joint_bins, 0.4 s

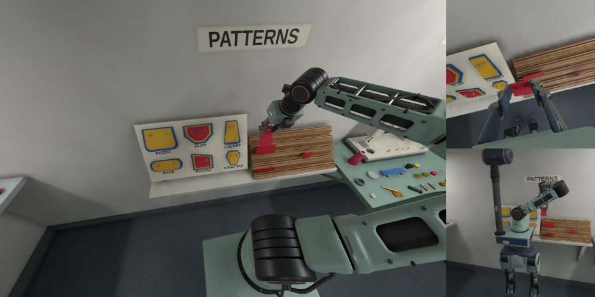R joints 101 60 110 127 -70 63 35, 450 -158 350, 46 -1 -89, -1 -100 1, 48. Torso joints 438. Base. Head -10 48. Camera -2 121 773, 66 -12 -74, -18 -98 0

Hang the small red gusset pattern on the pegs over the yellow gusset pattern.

71 100 108 120 136 126 171 67 128 128 128 128 128 128
